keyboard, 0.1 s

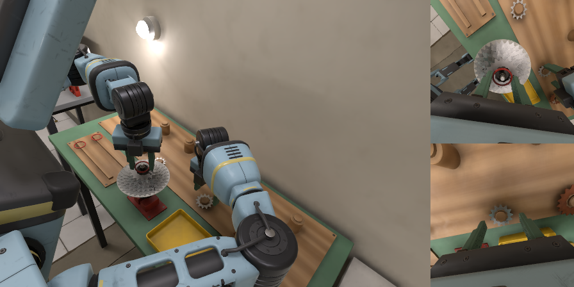R 32 597 498, 0 100 0, 73 0 -68, 71. L -155 486 491, -1 100 6, 100 1 2, 41. Base. Camera 652, 6 62 78, 100 -10 0

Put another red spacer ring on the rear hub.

L> f2 x13
